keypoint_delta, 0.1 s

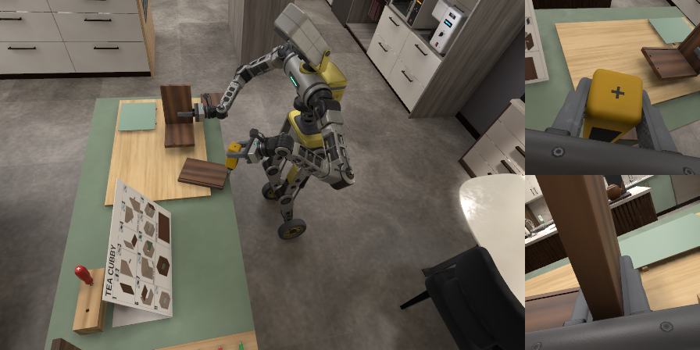R -308 1053 1236, -98 -1 -19, -19 17 97, 16. L -22 845 805, -84 47 26, 29 0 96, 42. Base. Camera 2019, 8 77 63, 99 -11 0

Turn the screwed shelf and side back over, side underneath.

R500502502497505513503495485 L501499500497500491502500510 B500500500
